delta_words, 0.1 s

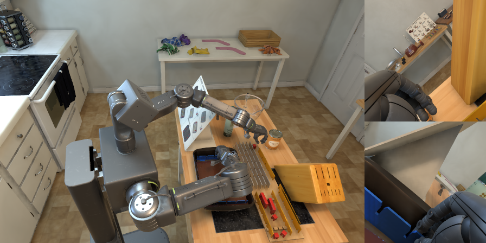R 224 948 840, -3 94 33, -6 -33 94, 0, tips 12 35 104, 21 44 105, 3 45 105, -8 35 48, -18 34 44. L 423 818 827, 20 98 2, -97 21 -11, 6, tips 12 -30 104, 20 -48 105, 5 -49 105, -8 -34 56, -18 -33 50. Base. Camera 1894, 2 64 77, 100 -3 0

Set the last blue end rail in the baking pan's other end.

R down 1t500499500i500502500m501501500r500500500l500500500 L right 0 open 1t500500500i500500500m500500500r500500500l500500500 B500500500
